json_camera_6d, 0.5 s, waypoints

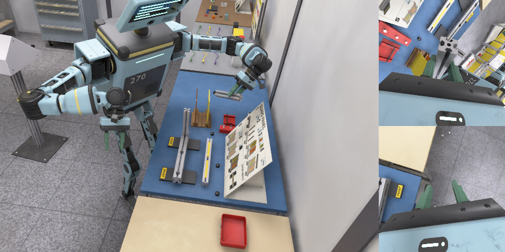R -306 85 1163, -7 98 18, -90 2 -45, 48. L 214 -152 1418, -62 70 35, -69 -27 -68, 30. Base. Camera 1043, 6 -78 -63
{"right": {"position": [-0.306, 0.085, 1.163], "rotation": [0.440, 0.198, -0.876, -0.895, 0.016, -0.446], "gripper": 0.048}, "left": {"position": [0.214, -0.152, 1.418], "rotation": [0.383, 0.660, -0.646, -0.685, -0.266, -0.678], "gripper": 0.030}, "base": [0.000, 0.000, 0.000]}

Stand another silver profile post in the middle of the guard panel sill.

{"right": {"position": [-0.306, 0.085, 1.163], "rotation": [0.438, 0.197, -0.877, -0.896, 0.017, -0.444], "gripper": 0.048}, "left": {"position": [0.143, -0.121, 1.372], "rotation": [-0.086, 0.448, -0.890, -0.687, -0.674, -0.273], "gripper": 0.001}, "base": [0.000, 0.000, 0.000]}
